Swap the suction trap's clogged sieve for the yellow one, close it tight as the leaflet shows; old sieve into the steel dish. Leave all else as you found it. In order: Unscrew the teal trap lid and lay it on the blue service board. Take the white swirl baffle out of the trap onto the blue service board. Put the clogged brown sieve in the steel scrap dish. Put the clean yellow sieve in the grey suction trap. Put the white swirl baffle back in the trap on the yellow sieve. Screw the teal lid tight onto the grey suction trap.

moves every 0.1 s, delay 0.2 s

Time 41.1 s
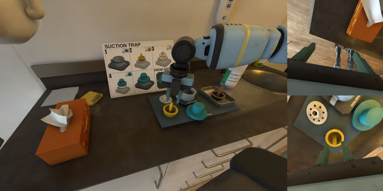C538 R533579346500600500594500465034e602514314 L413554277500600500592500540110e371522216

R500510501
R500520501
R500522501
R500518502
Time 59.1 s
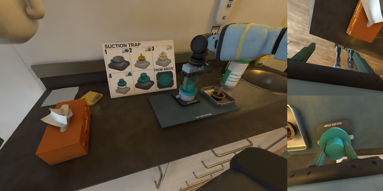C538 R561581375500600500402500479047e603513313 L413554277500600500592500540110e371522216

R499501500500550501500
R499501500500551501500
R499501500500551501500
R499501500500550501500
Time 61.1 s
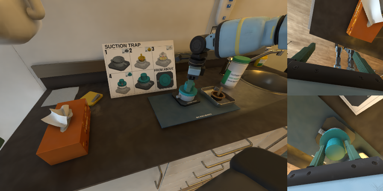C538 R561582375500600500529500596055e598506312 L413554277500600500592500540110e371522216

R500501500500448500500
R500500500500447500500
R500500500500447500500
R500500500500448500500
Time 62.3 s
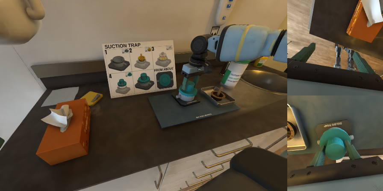C538 R561582375500600500413500451055e605516313 L413554277500600500592500540110e371522216

R500500500500447500500
R500500500500447500500
R500500500500448500500
R500500500500448500500
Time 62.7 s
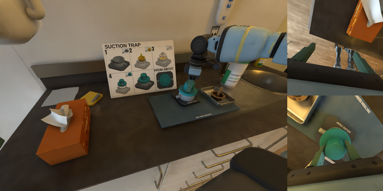C538 R561582375500600500474500403055e606518314 L413554277500600500592500540110e371522216

R500500500500448500500
R500500500500447500500
R500501500500447500500
R500501500500448500500
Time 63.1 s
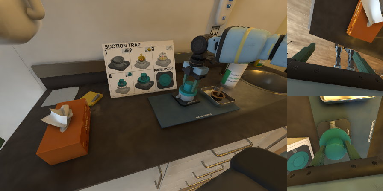C538 R561582375500600500551500414055e606520314 L413554277500600500592500540110e371522216

R500500500501448500500e503508501
R500500500501450500500
R500500500500465500500
R500500500500482500481
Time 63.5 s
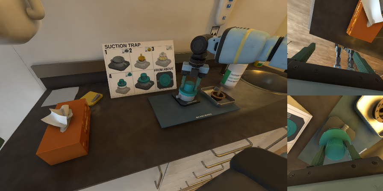C538 R561582375500600500597500476055e607522314 L413554277500600500592500540110e371522216

R500500500500500500500
R500500500500516500500
R500500500500533500500
R500500500500546500500
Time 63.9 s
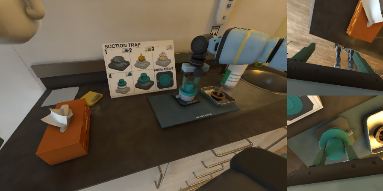C538 R561582375500600500600500507047e607523314 L413554277500600500592500540110e371522216

R500500500500552500500
R500500500500553500500
R500500500500552500500
R500500500500552500500
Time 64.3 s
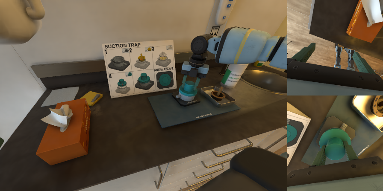C538 R561582375500600500585500447047e607521314 L413554277500600500592500540110e371522216

R500500500500553500500e499498500
R500500500500553501500
R500500500500552501500
R500500500500552501500
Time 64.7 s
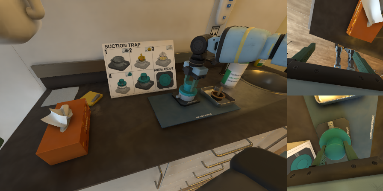C538 R561582375500600500512500401047e606519314 L413554277500600500592500540110e371522216

R500500500500553501500
R500500500500553501500
R500500500500552501500
R500500500500552501500
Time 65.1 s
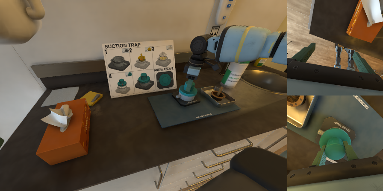C538 R561582375501600500437500422047e605516313 L413554277500600500592500540110e371522216

R500500500500552501500
R500500500500553501500
R500500500500553501500
R500500500501552501500e499496499
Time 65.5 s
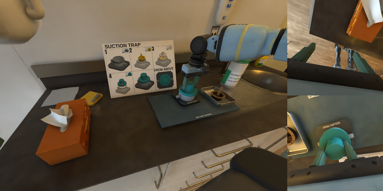C538 R561582375501600500402500480047e604514313 L413554277500600500592500540110e371522216

R499500500501552500500
R499500500501553500500
R499500500501553500500
R499500500501552500500
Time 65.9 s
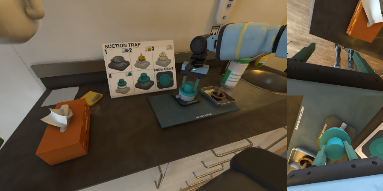C538 R561582375500600499417501556047e602512313 L413554277500600500592500540110e371522216

R499499500501552500500
R499499500501552500500
R499499501501552500500
R499499501501550500500
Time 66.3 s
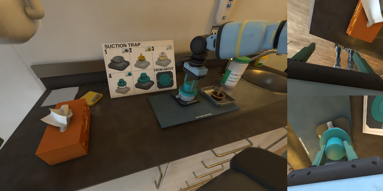C538 R561582375500600499482501598047e600508312 L413554277500600500592500540110e371522216

R499499501501535500500
R499499501501519500500
R499499501501508500500
hold
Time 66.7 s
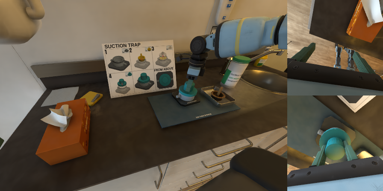C538 R561582375500600499549501587047e597505312 L413554277500600500592500540110e371522216

hold
R499499501501491500514
R499499501501481500509
R500500500500467499500
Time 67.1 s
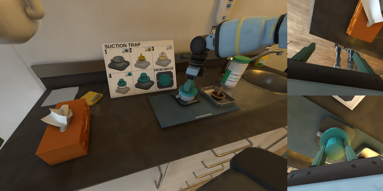C538 R561582375500600499555501583047e597504312 L413554277500600500592500540110e371522216

R501501499500455500500
R501500500500450500500
R500500500500450500500
R500500500500450500500
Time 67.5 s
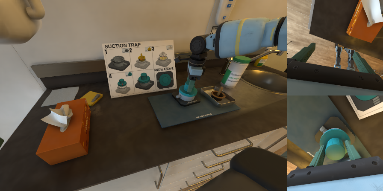C538 R561582375500600500512500599056e599507312 L413554277500600500592500540110e371522216

R500500500500449500500
R500501500500449500500
R500500500500450500500
R500500500500450500500
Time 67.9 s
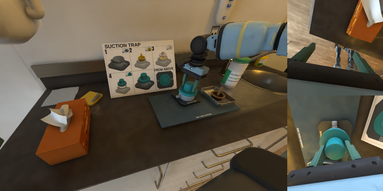C538 R561582375500600500439500579056e602511313 L413554277500600500592500540110e371522216

R500500500500450500500
R500500500500449500500
R500500500500449500500
R501501500500450500500
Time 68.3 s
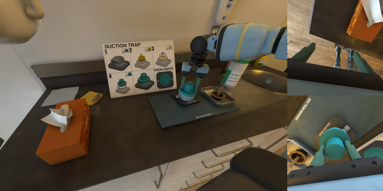C538 R561582375500600500401500516056e603514313 L413554277500600500592500540110e371522216

R500500500500450500500
R500500500501449500500
R500500500501452500500
R500500500500466500500
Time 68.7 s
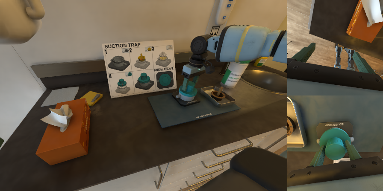C538 R561582375500600500418500443056e605516313 L413554277500600500592500540110e371522216

R500500500500483500481
R500500500500501500500
R500500500500516500500
R500500500500533500500
